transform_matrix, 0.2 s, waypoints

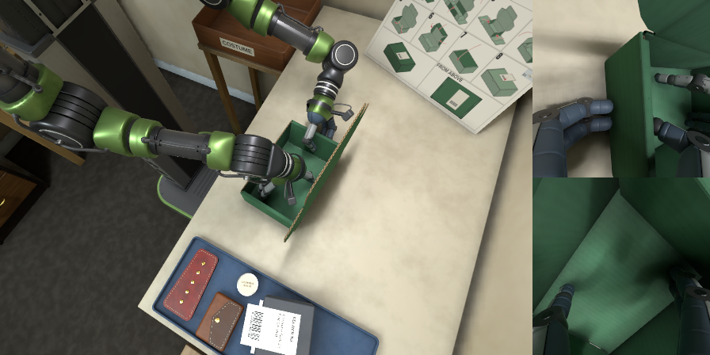R 512 -50 16, 1 -1 -100, -76 -65 0, 126, tips 0 -75 146, 12 74 147, -12 74 147. L 535 94 19, 23 -51 -83, -22 -86 47, 23, tips 0 22 130, 12 -18 128, -12 -18 128. Base. Camera 628 -262 706, -25 28 -93, 87 48 -9
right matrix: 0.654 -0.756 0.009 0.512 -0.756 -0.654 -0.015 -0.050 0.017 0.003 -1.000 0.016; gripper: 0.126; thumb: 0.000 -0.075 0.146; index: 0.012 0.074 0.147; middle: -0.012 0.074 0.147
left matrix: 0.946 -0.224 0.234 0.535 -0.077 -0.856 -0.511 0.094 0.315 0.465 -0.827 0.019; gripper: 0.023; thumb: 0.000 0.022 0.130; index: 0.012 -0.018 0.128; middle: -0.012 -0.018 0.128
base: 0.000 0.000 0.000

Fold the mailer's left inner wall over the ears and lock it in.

right matrix: 0.654 -0.756 0.022 0.509 -0.757 -0.654 -0.001 -0.049 0.015 -0.016 -1.000 0.003; gripper: 0.117; thumb: 0.000 -0.074 0.146; index: 0.012 0.072 0.148; middle: -0.012 0.052 0.153
left matrix: 0.935 -0.193 0.298 0.537 -0.078 -0.930 -0.358 0.093 0.346 0.312 -0.885 0.015; gripper: 0.007; thumb: 0.000 0.010 0.123; index: 0.012 -0.014 0.128; middle: -0.012 -0.013 0.128
